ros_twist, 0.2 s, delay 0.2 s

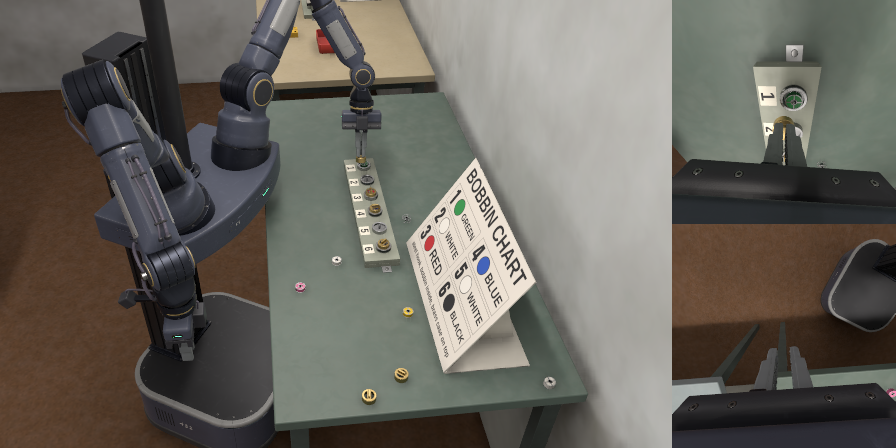R 308 -480 163, 0 0 -100, -50 86 0, 15. L 314 382 89, 13 -28 -95, 91 42 0, 3. Base. Camera 890 -1094 1155, -31 70 -65, 91 41 0

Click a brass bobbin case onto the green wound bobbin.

right_twist: {linear: {x: 0.000, y: 0.000, z: 0.000}, angular: {x: 0.00, y: 0.00, z: 0.00}}
right_gripper: {position: 0.015}
left_twist: {linear: {x: 0.003, y: 0.010, z: -0.002}, angular: {x: 0.00, y: 0.01, z: -0.05}}
left_gripper: {position: 0.000}
cmd_vel: {linear: {x: 0.000, y: 0.000}, angular: {z: 0.00}}
